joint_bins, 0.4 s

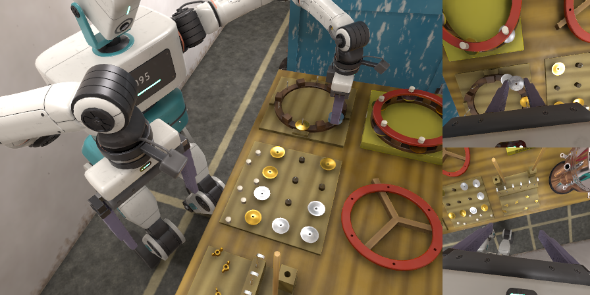R joints 140 29 -118 76 -49 101 -140, 470 -200 318, 0 0 -100, 0 -100 0, 128. L joints 116 64 -118 92 -79 84 -134, 472 407 76, 1 0 -100, 37 -93 1, 43. Torso joints 245. Base. Camera 782 -298 820, -50 41 -76, 72 69 -11

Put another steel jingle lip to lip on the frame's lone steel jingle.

128 128 128 128 128 128 128 255 129 141 127 129 123 130 118 79 128 128 128 128
